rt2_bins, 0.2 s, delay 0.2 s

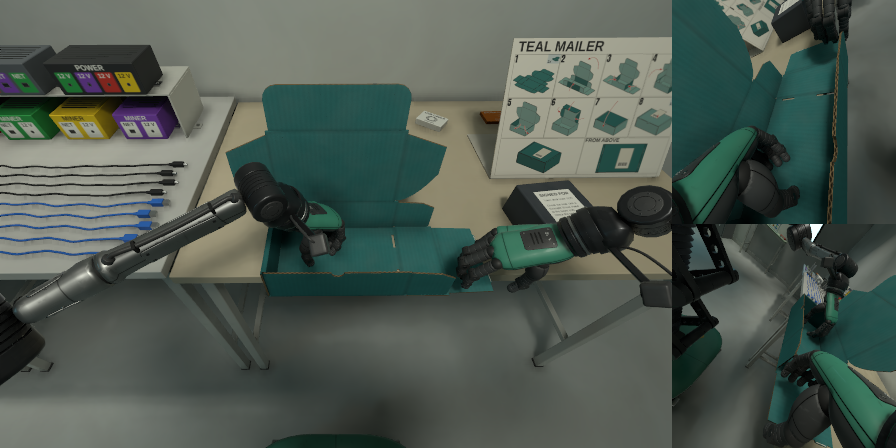R 394 -266 819, 4 9 -100, 11 99 9, 66, tips 15 6 124, 21 87 126, 4 87 125, -12 88 122, -27 90 109. L 467 28 800, -8 9 -99, -65 75 12, 35, tips 15 -22 124, 21 -71 125, 4 -72 125, -13 -73 121, -28 -74 109. Base. Head 0 42. Camera 141 -1 1279, 64 0 -77, 0 -100 0

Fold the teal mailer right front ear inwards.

0 106 147 123 137 126 125 79 128 128 128 128 128 128 128 128 128 128 128 128 128 128 128 128 128 128 128 128 128 166 128 128 128 128 128 128 128 128 128 128 128 128 128 128 128 128 128 128 128 128
